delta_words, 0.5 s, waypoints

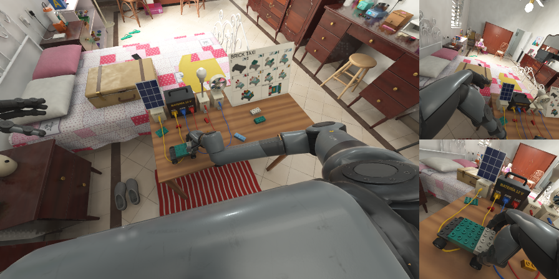R -93 653 340, -29 95 -11, -33 1 94, 57, tips 18 10 124, 27 84 125, 6 84 124, -14 42 57. L -473 313 253, 70 59 40, 51 -1 -86, 96, tips 17 13 122, 29 -106 123, 6 -107 125, -18 -107 121. Camera 708, 0 86 50, 100 0 0

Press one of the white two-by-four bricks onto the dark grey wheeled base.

R right 4 down 21 near 1 tipnear 1 tipright 1 close 15t503545487i498476496m500477494r500499500 L right 0t500500500m500500500r500500500
